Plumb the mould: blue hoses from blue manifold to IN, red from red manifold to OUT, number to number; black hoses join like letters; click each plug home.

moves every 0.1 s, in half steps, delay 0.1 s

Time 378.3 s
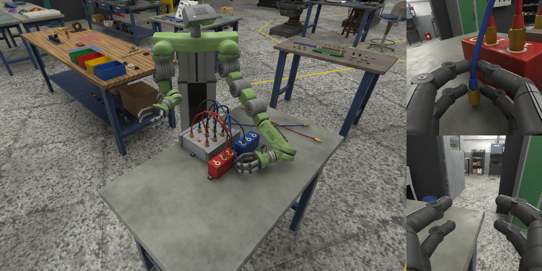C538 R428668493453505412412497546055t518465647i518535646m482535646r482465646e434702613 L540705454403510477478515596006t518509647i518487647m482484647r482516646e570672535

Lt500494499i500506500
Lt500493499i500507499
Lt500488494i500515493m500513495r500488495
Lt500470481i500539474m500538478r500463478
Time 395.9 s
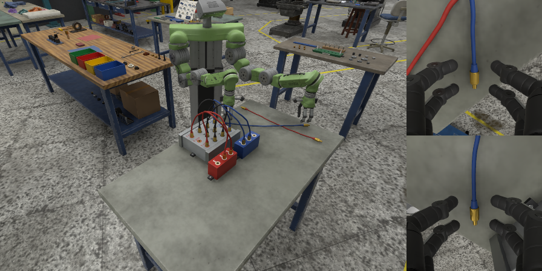C538 R535705559498600500495500400034t518475647i518525647m482525646r482475647e490666618 L650705553502600500500500600034t519525646i518475646m482475647r482526647e601663611

R496544504498500500500t500503500i500498500m500498500r500502500 L498542504500496500500t500498500i500502500m500503500r500498500
R498534504t500509498i500488497m500488497r500512497 L498534502t500492498i500512497m500513496r500487497
R498528504t500522490i500470485m500470485r500530485 L496526502t500477490i500531484m500531483r500468484
R498514502t500498501i500503502m500503502r500497502 L496514504t500498500i500504500m500504500r500496500
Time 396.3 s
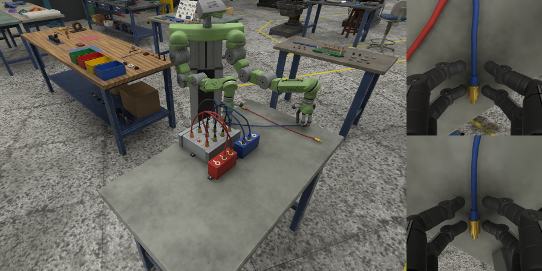C538 R534713559498600500495500400021t518481646i518518645m482518645r482482645e490671619 L650713553502600500497500600022t519520645i518482645m482483645r482518645e601667612

Rr500492503 Lt500507504i500489505m500492504r500507503
Rt500488505i500516506m500510505r500491504 Lt500512505i500484506m500490504r500508503
Rt500494502i500509502m500506502 Lt500507503i500487504m500490503r500508503
Rt500495501i500506501m500504501r500496501 L498504502t500505502
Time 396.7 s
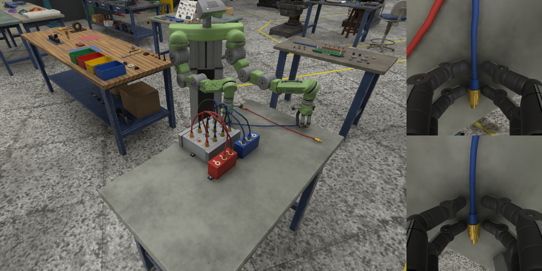C538 R534714559498600499495499400022t518481646i518519646m482520647r482479647e490672619 L650714553502600500498500600020t519518646i518482646m482480646r482520646e601668612

Ri500504501 Lt499504501m500495501r500503501
Rt500500501i500501501m500499500r500500501 Lt499500501i500499501m500500501r500499500
Rt500504500i500496500m500495500r500505500 Lt500495500i500504500m500506500r500494500
Ri500495500m500494500 Li500505500
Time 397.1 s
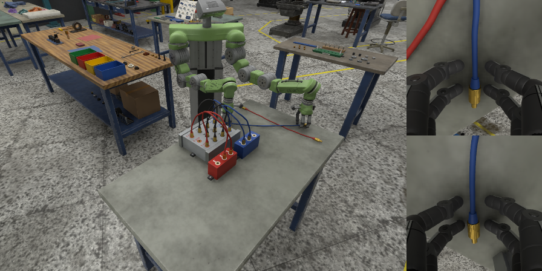C538 R534714559498600499495499400026t518480647i518521647m482520647r482479647e490672619 L650714553502600500498500600025t518520647i518479647m482477648r482520647e601668612

Rt500506500i500494500m500494500r500506500 Lt500494500i500506500m500507499r500494500
Rt500505500i500495500m500494500r500506500 Lt500494500i500505500m500507499r500494499
Rt500505500i500495500m500494500r500505500 Lt500495500i500505500m500506500r500494500
Rt500505500i500495500m500499500r500501500 Lt500494500i500505500m500501500r500499500
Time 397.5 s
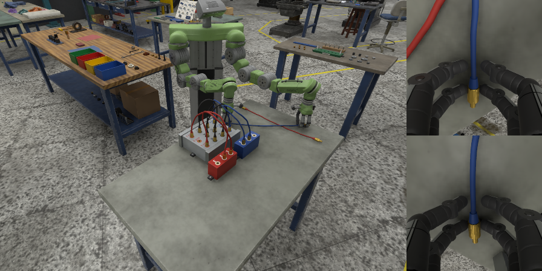C538 R534714560498600499495499400013t518486647i518515647m482515647r482484647e490672619 L650714553502600500498500600012t519513647i518485647m482484647r482515647e601668612

Rt500505500i500495500m500499499 Lt500494500i500505500
Rt500505500i500495500 Lt500495500i500505500r500499499
Rt500505500i500495500 Lt500494500i500505500
Rt500505500i500494500 Lt500494499i500506499
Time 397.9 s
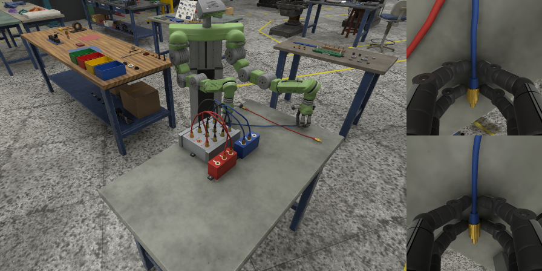C538 R534714560498600499495499400006t518490647i518512647m482515647r482484647e490672619 L650714553502600500498500600005t519509648i518488647m482483647r482515647e601668612

Rt500506499 Lt500493499i500507499
Rt500507499i500493499 Lt500492497i500509496m500509497r500493497
Rt500507497i500491496m500493497r500508497 Lt500474485i500535479m500535481r500466482
Rt500526485i500465478m500467481r500534481 Lt500460469i500552454m500552458r500449459
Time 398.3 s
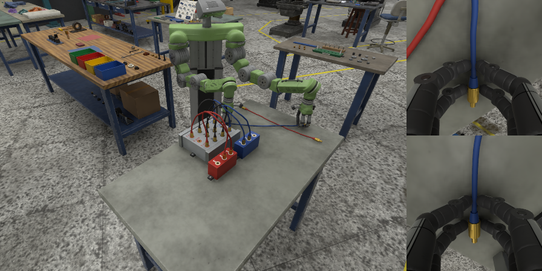C538 R534714560499600499496499400004t518491648i518511648m482515647r482484647e490672619 L650714553501600500498500600004t518508648i518488648m482484647r482514646e601668612

Rt500540469i500448453m500449459r500552458 Lt500454459i500557439m500556445r500445445
Rt500546459i500443438m500444445r500556445 Lt500455460
R498500502t500545460m500445446r500555446 L498500500i500557440r500446446
R498490502r500554447 L498490502i500557441r500446447
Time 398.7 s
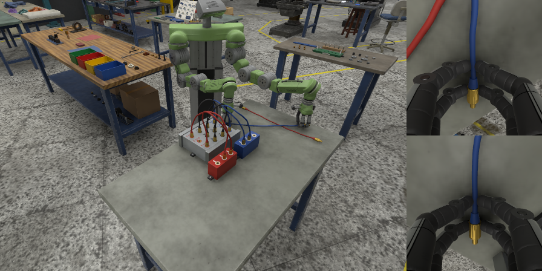C538 R534714559498600499495499400003t518492647i518511647m482514646r482488645e490672619 L650714553501600500498500600003t518507646i518489646m482486646r482512645e601668612

R498476502500502498500i500443440 L496476502498500500500r500446448
R498464502500502494500t500545462m500445447 L494464502494498502500t500455462
R496460502499506478500 L482460497488496505500
R496460500497514460500 L473460490481492511500
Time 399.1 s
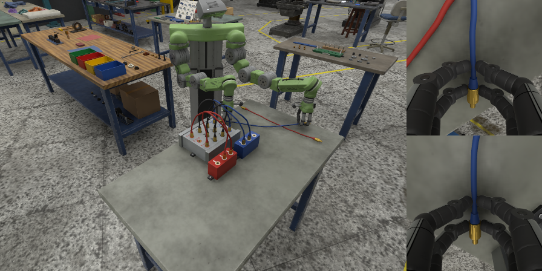C538 R535708559505600500493500400003t518491646i518510647m482514645r482487645e488669619 L649709552500600496496504600003t518508646i518489646m482486646r482512645e601666613

R494466498496518446500 L463464484477490515500
R494474496494518439500 L461472481477490515500
R494482496492520437500 L459480481479492517500
R494484496490520437500 L459482479479492517500
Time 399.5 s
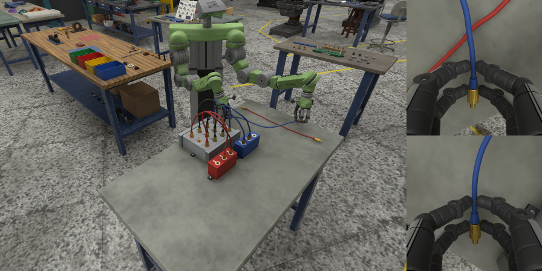C538 R535703558544590492480502402003t518491646i518510647m482514645r482487645e475679625 L641703547490597480488519597003t518508646i518489646m482486646r482512645e599666616

R492486497486520439500 L457484479481490517500
R492488497484520439500e470542534 L457484479481490519500e493522512
R492492499480520441500 L455484479479490521500
R492494499478522440500 L453484479479490521500
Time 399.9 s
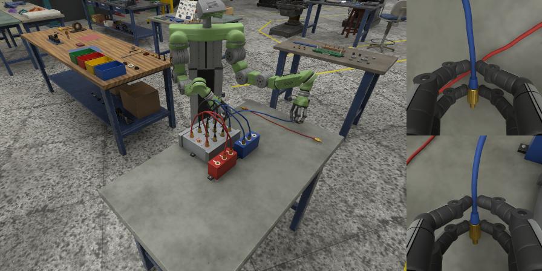C538 R535700556572567479469503405003t518491646i518510647m482514645r482487645e466689634 L633700543482593467480529593003t518508646i518489646m482486646r482512645e598668618

R494494500474524442500 L451484479478490523500
R494492498472526444500 L449482479478488525500
R494494498469528448500 L449482477480488527500
R496494498467530450500 L446478474480488527500
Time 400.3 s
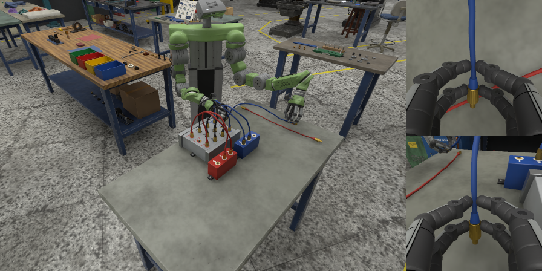C538 R534697555585523453452501413003t518491646i518510647m482514645r482487645e458705655 L622696537469581450465539585003t518508646i518489646m482486646r482512645e595675622

R498492496467534456500 L444478474478488529500
R498492494467536460500 L441478476478488533500
R499488492466540466500 L439476476480490535500
R501486490468544474500 L438474474480490537500
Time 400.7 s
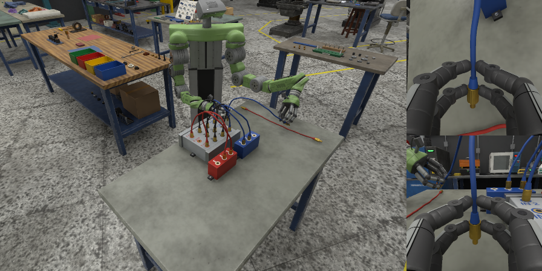C538 R533693553572486432431499427003t518491646i518510647m482514645r482488645e455715664 L610691531458564436449541575003t518508646i518489646m482486646r482512645e591681626

R503482488473550480500 L436472474481490539500
R501476484477554486500 L434472474483490539500
R501470482484558493500 L434470474483490539500
R501466480494560496500 L433472476483490541500
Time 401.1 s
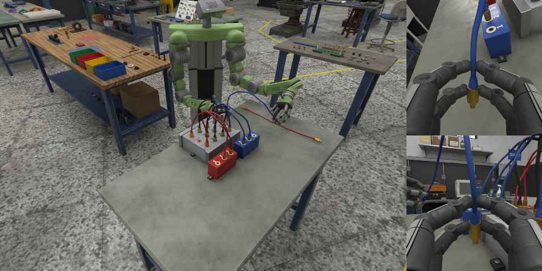C538 R533689549545468417412497453003t518491646i518510647m482514645r482488645e456721662 L598686525449546427435535567003t518508646i518489646m482486646r482512645e587685627

R500464476504562498500 L433472476485492541500
R500464472512564499500 L435474476487494539500
R498464468522562497500 L439478476490496537500
R496466466528560496500 L443482476492496536500
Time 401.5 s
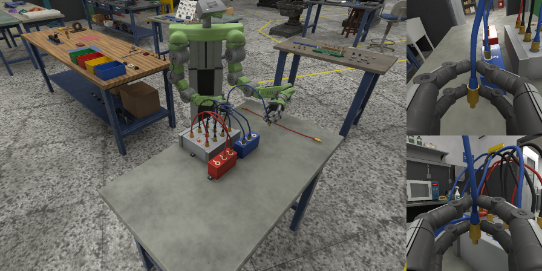C538 R531682542499474403400499501003t518491646i518510647m482514645r482488645e473713650 L583679518443520420422519560003t518508646i518489646m482486646r482512645e580692630

R492468463533558492500 L447486476492498534500
R489474461533556490500 L448490475494498532500
R483488457529542490500 L454502471494498526500
R479504457521526491500 L458514467497498520500
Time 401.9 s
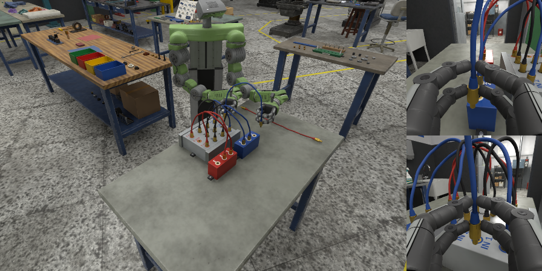C538 R529678535465493407406500535003t518491646i518510647m482514645r482488645e488703640 L574677513442505419419505558003t518508646i518489646m482486646r482512645e576695630

R475516456510512495500 L462520463
R475518456 L466518464498500504500
R482512471 L477510476
L489504491500500500500
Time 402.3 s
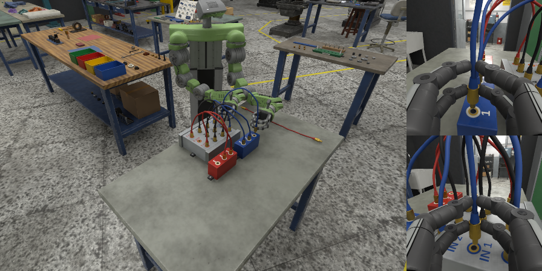C538 R524681525457500410410500543003t518491646i518510647m482514645r482487645e494697631 L567682505442500419419500558003t518508646i518489646m482486646r482512645e573696626

R498498502
hold
hold
hold
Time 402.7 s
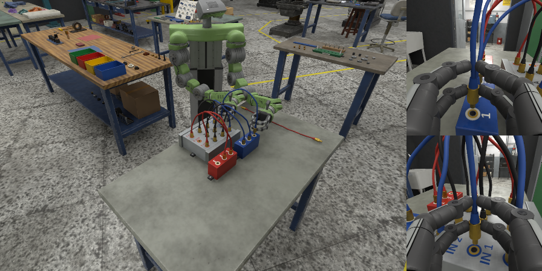C538 R524681525457500409409500543003t518491646i518510647m482514645r482487645e493697631 L567682505442500419419500558003t518508646i518489646m482486646r482512645e573696625

hold
L500498502
L500498502
hold
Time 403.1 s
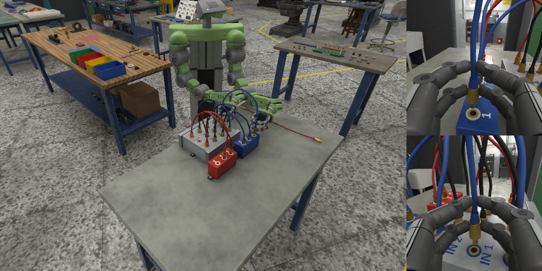C538 R524681525457500409409500543003t518491646i518510647m482514645r482488645e493697631 L567682504442500419419500558003t518508646i518489646m482486646r482512645e573696625

hold
R502504504496500502500 L498500504500500498500i500556442
R506510506494500504500 L495502508500500496500
R504514504496500504500 L498506506
R500512504 L498510504
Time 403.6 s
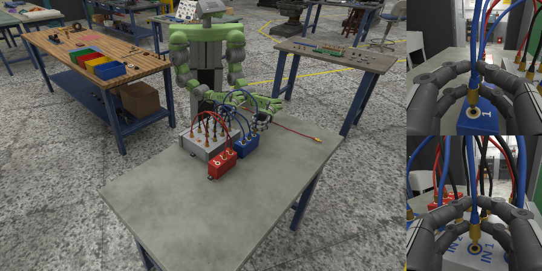C538 R525683525458498409409500542003t518491646i518510647m482514645r482487645e493698631 L567682505442501419419501558003t518508646i518489646m482486646r482512645e573696626

R498514502 L498514502
R498516502 L498516502
R498514502 L498514502
R498516502 L498514502
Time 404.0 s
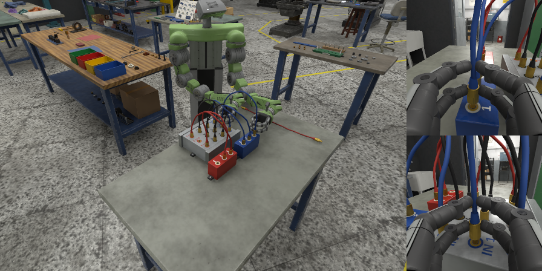C538 R525686526458497410409499542003t518491646i518510647m482514645r482488645e493699632 L567685505442501419419501558002t518508646i518489646m482486646r482512645e573697626

R498514502500500500500 L498512502502500500500
hold
L498510500
R498512500
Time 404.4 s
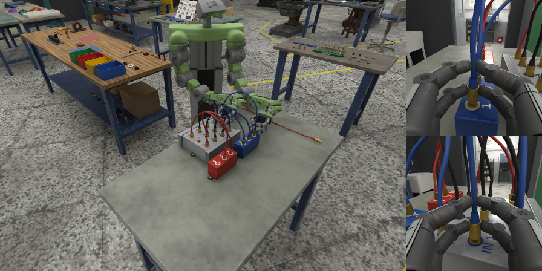C538 R525686526458495410409500542003t518491646i518510647m482514645r482487645e493699632 L567686505442501419419501558002t518508646i518489646m482486646r482512645e573697626

R498510500
R498496500
R496484498
R494484496
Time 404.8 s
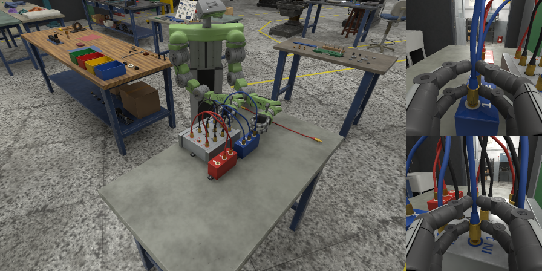C538 R525685526458496410409499542003t518491646i518510647m482514645r482488645e493699632 L567687505442501419419501558002t518508646i518489646m482486646r482512645e573698626

R494494494 Lm500555447
R496508496
R498514498
R498520502
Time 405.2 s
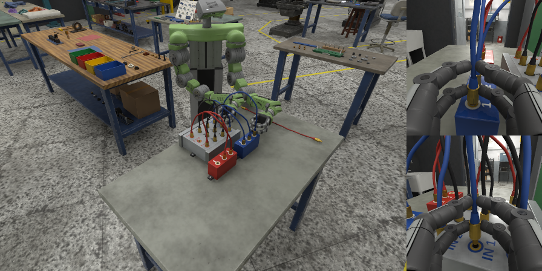C538 R525685524458496410410499543003t518491646i518510647m482514645r482488645e493699631 L567687505442501419419501558002t518508646i518489646m482486646r482512645e573698626

R498526502
R498526500
hold
hold
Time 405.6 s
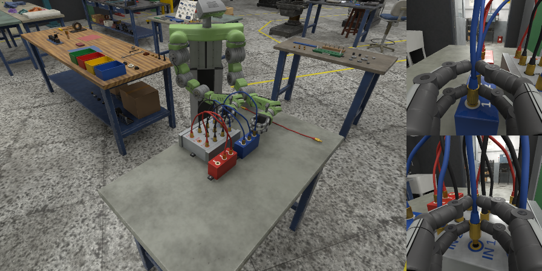C538 R525685525458495410409500542003t518491646i518510647m482514645r482488645e493699631 L567687505442501419419501558002t518508646i518489646m482486646r482512645e573698626

hold
R496512500
R498498500
R500492504
R501490510
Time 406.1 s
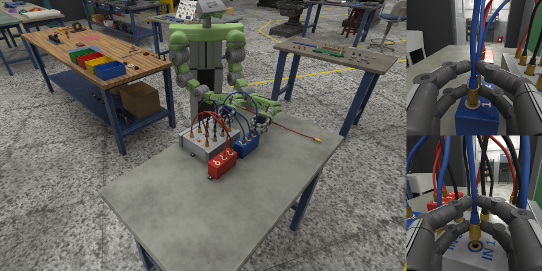C538 R525685524458496410409499543003t518491646i518510647m482514645r482488645e493699631 L567687505442501419419501558002t518508646i518489646m482486646r482512645e573698626

R501498510
R500512506
R498518502
R498516502
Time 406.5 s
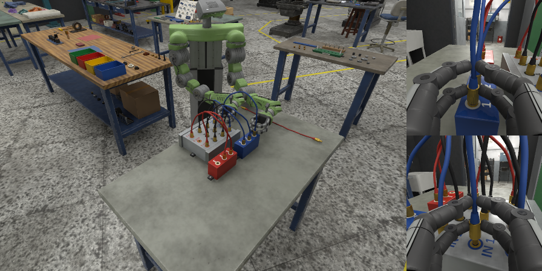C538 R525685526458497409409499542003t518491646i518510647m482514645r482488645e493699632 L567687505442501419419501558002t518508646i518489646m482486646r482512645e573698626

R498514502
hold
hold
R496498500
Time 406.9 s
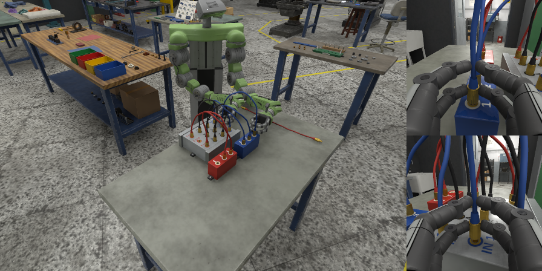C538 R525686526458496410409500542003t518491646i518510647m482514645r482488645e493699632 L567687505442501419419501558002t518508646i518489646m482486646r482512645e573698626

R496484500
R498470500
R498466502
R498478502
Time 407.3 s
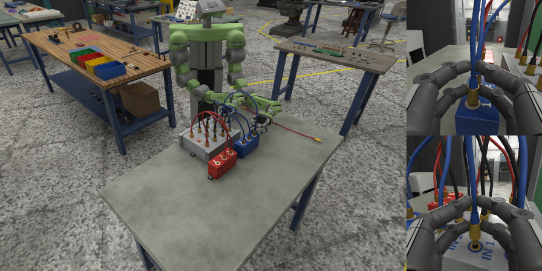C538 R525682525458496410409499542003t518491646i518510647m482514645r482488645e494698631 L567687505442501419419501558002t518508646i518489646m482486646r482512645e573698626

R498492502
hold
R498498502
R498500502
R498510502
R498522502
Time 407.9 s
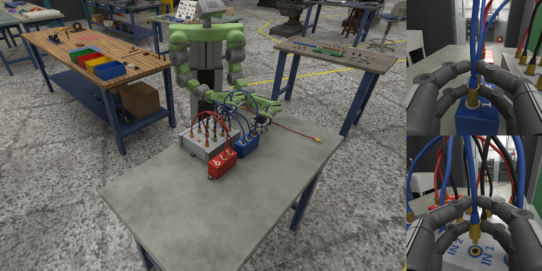C538 R525681526458496410409499542003t518491646i518510647m482514645r482488645e494698631 L567687505442501419419501558002t518508646i518489646m482486646r482512645e573698626

R498524502
R498520502
R500518500
R500518500
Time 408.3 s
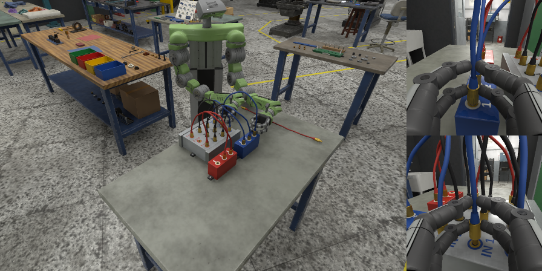C538 R525685526458496410409499542003t518491646i518510647m482514645r482488645e493699632 L567687505442501419419501558002t518508646i518489646m482486646r482512645e573698626

R498516502
hold
hold
hold
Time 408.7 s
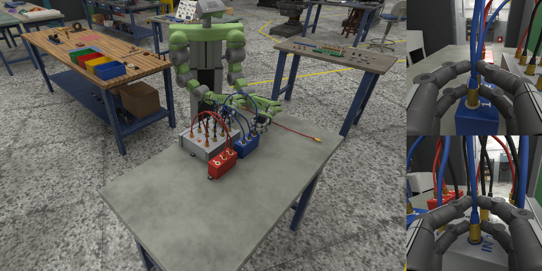C538 R525687526458496410409499542003t518491646i518510647m482514645r482488645e493699632 L567687505442501419419501558002t518508646i518489646m482486646r482512645e573698626

R498520498 L498516500502500498500
R496530496504500500500 L498528498504500496500
R496540496506500498500 L496538496506500496500
R496548494508500499500r500554448 L496546494
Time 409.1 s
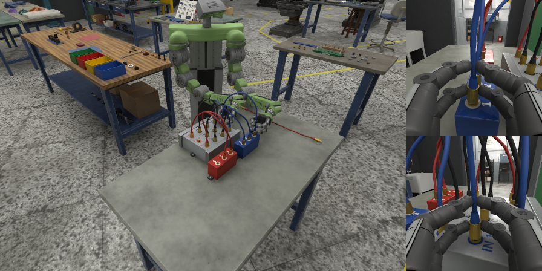C538 R525687526458495410409500542003t518491646i518510647m482514645r482488645e493699631 L567687505442502418419502558002t518508646i518489646m482486646r482512645e573698626

R497548492 L499546492
R497538490 L499538492
L498538494508500499500
R498536494 L498534494
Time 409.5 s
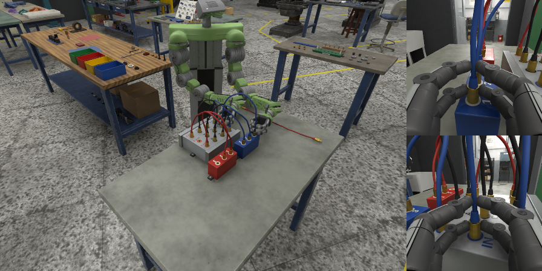C538 R525689526458496409409500542003t518491646i518510647m482514645r482488645e494699631 L567688505442502418418502558002t518508646i518489646m482486646r482512645e573698625

R498520496504500500500 L498520498504500500500
R498504500502500502500 L498504502502500502500
R498498500500502502500 L498498502
R498496502 L498494502500502502500
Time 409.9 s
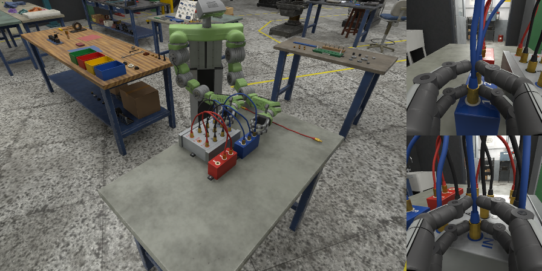C538 R525688526458497409409499542003t518491646i518510647m482514645r482488645e493700631 L567688505442502418418501558002t518508646i518489646m482486646r482512645e573698626

R498494502500500500500
hold
hold
R498496504t500545463i500444442m500445448r500553449 L498494504t500456463i500556444m500555448r500447449
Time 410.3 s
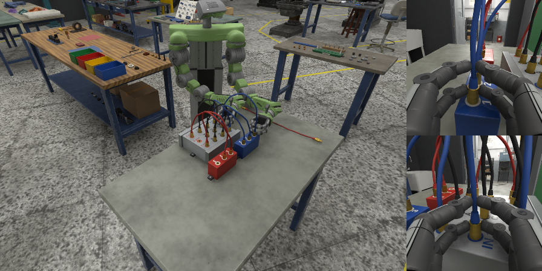C538 R525688525457497410410499543003t518491646i518510647m482514645r482488645e493700632 L567688505442502419419500558002t518508646i518489646m482486646r482512645e573698626

Rt500532477i500455463m500456467r500542468 Lt500468477i500545464m500544467r500457468
Rt500502495i500488491m500488493r500510494 L500494506t500500496i500512492m500512493r500490494
R499496508t500477500i500521500m500518501r500481501 L501494508t500524500i500480500m500483500r500519501
R509492523t500473500i500528500m500523501r500476501 L511490521t500528500i500473500m500478500r500524501
R517490541t500473502i500532501m500526502r500474502 L522488537500500498500t500527501i500469501m500475501r500526501
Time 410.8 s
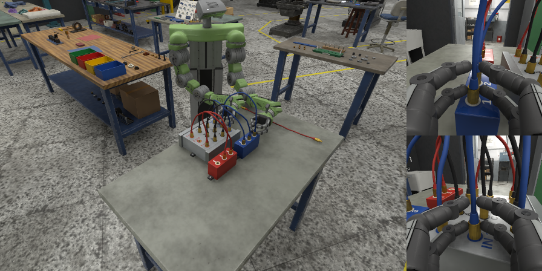C538 R525688526457496410410499543018t518481645i518515645m482518645r482481645e493700632 L567687506442501419419501558019t518519646i518484645m482481645r482518645e573698627

R523490554498498500500t500489501i500515501m500519501r500487501 L533490548t500511501i500485501m500487501r500513501
R525492554496494498500t500499500i500503500m500508500r500497500 L537484549504502496500t500501500i500497500m500497500r500503500
R525500540495486492500m500499500r500502500 L540484535509510489500m500502500
R522508526491476489500t500502500m500496500 L541484519513516481500t500498500
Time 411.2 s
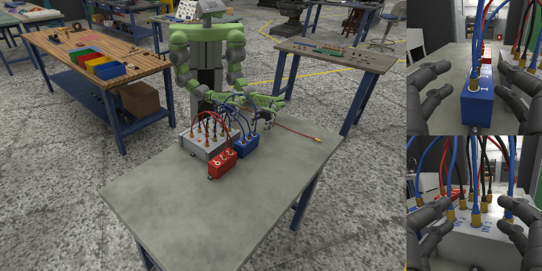C538 R532686537462495408407502538056t518464646i518536646m482539647r482463647e493702638 L576684516440506420420502560056t518536646i518464646m482464646r482536646e576698631

R521516513489470487500 L542488509516518475500
R521518509489464487500r500501500 L540492507516516471500
R522512507489460489500 L537496510514514471500
R522510507487458491500m500499500 L537500514510514471500
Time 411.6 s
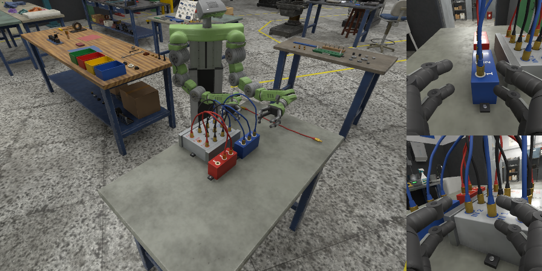C538 R537689539482492402402511517055t518465647i518535646m482536647r482465647e487707643 L583683517434523428428508569054t518535647i518464646m482465646r482536646e583690626

R522504507486456495500 L533504516506512470500
R519504509486454497500 L531508518500508470500
R519498513486454501500 L527512522498504474500
R519498517488454503500 L524514526496504476500
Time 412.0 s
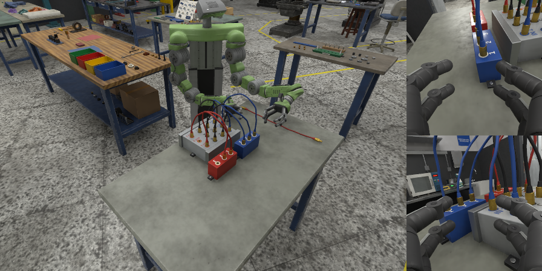C538 R543690541516482403403514481054t518465647i518535646m482535647r482465647e473714649 L591686521436540434437522574054t518535647i518464646m482465646r482536646e588683623

R519496521488454505500 L522516528494502476500
R517498523486454507500 L520516527489502477500
R514500527487456509500 L518518529489502477500
R510502529489456509500 L518520531489502477500
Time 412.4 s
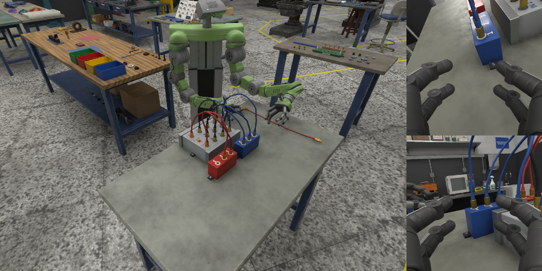C538 R547690545543476413412509454054t518465647i518535646m482535647r482465647e467716653 L596689526442545432442535573054t518535647i518464646m482465646r482536646e588686626

R506506532493456508500 L520518531491502477500
R502508532495458508500 L520518531491502477500
R498510532500460506500 L520516529494506476500
R494510532504464504500 L522518528496508476500
